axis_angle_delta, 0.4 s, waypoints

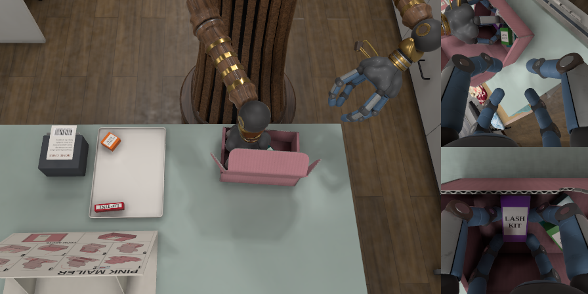R 562 -44 860, 0 0 -100, 76 65 0, 55, tips 0 -38 178, 37 4 177, 3 37 178, -36 -3 177. L 480 231 1035, 37 -60 -71, -86 6 -50, 60, tips 0 40 179, 40 0 179, 0 -40 179, -40 0 179. Base. Camera 1035 -171 2040, -40 4 -92, 2 100 4

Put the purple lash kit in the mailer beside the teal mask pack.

right position: 0.0 -0.2 0.0; rotation: 0.80 -0.51 0.31 0.1; gripper: 4.0; thumb: 0.1 1.0 -0.4; index: -1.3 -1.3 -0.5; middle: -1.3 -1.3 -0.5; ring: 1.2 1.3 -0.5
left position: 0.0 0.0 0.0; gripper: 6.0; thumb: 0.0 0.1 0.0; index: 0.1 0.0 0.0; middle: -0.1 0.0 0.0; ring: 0.0 0.0 0.1
base: 0.0 0.0 0.0
